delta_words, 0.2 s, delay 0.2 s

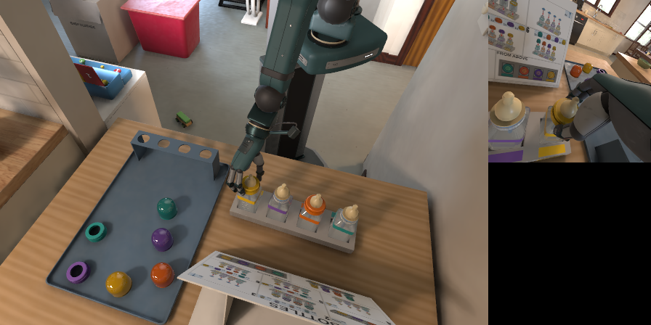R 28 682 439, 16 96 -21, -77 -1 -63, 48, tips 14 16 124, 22 79 126, 4 79 125. Base. Camera 812, 1 80 60, 100 -2 0

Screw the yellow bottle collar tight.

R left 1 down 1 away 3 tipnear 23 cw 22 tipright 12 open 3t500498500i500502500m500503500 B500500500
